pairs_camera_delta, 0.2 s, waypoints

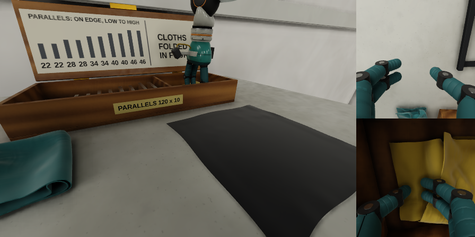R 55 -88 482, -5 87 50, -42 -47 78, 15, tips 0 -16 146, 12 16 147, -12 16 147. L -493 8 15, -1 90 44, -43 -41 81, 44, tips 0 31 146, 12 -30 147, -12 -30 146. Base. Head -25 26. Camera 160, 0 -90 -44

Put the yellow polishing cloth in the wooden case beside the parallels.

R: position x=+0 y=+2 z=+1 rotation rx=+0.0 ry=+0.1 rz=+0.0 grip=+14 thumb thumb_x=+0 thumb_y=-12 thumb_z=+0 index index_x=+0 index_y=+9 index_z=+0 middle middle_x=+0 middle_y=+9 middle_z=+0 | L: position x=+0 y=+0 z=+0 grip=-1 thumb thumb_x=+0 thumb_y=+0 thumb_z=+0 index index_x=+0 index_y=+0 index_z=+0 middle middle_x=+0 middle_y=+0 middle_z=+0 | base forward=+0 left=+0 turn_left=+0.0
